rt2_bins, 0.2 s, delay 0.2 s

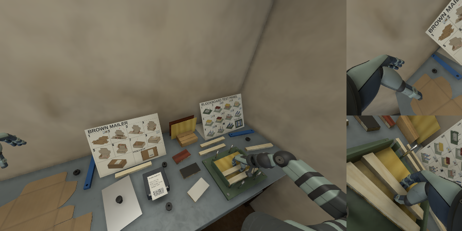R 324 -526 54, -11 -3 -99, 99 0 -11, 23, tips 13 20 105, 20 56 106, 5 56 105, -8 36 47. L 581 404 359, 0 0 -100, -100 0 0, 81, tips 13 10 103, 18 -89 104, 3 -89 105, -11 -90 102. Base. Head -22 37. Camera 132 -33 717, 74 -30 -60, -38 -93 0

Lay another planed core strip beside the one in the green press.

0 128 128 130 127 155 126 149 128 126 128 128 130 128 128 130 128 128 126 132 128 128 128 128 128 128 0 128 128 128 128 128 128 128 128 128 128 128 128 128 128 128 128 128
